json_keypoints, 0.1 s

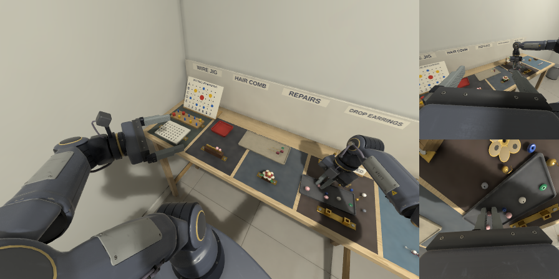R 585 -35 23, -17 6 -98, -34 -94 0, 11. L 183 366 321, 95 -30 -11, -32 -94 -12, 110. Base. Camera 28 57 645, 48 49 -73, 71 -70 0
{"right": {"points": [605.9, -42.5, 140.9, 590.4, -20.1, 23.0, 580.0, -49.5, 22.9]}, "left": {"points": [69.5, 402.8, 333.3, 162.6, 305.1, 312.9, 203.6, 427.5, 328.4]}, "base": [0.0, 0.0, 0.000]}

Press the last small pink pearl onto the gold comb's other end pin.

{"right": {"points": [592.5, -37.2, 145.0, 589.0, -19.1, 25.4, 579.2, -47.4, 25.2]}, "base": [-0.2, 0.0, 0.000]}
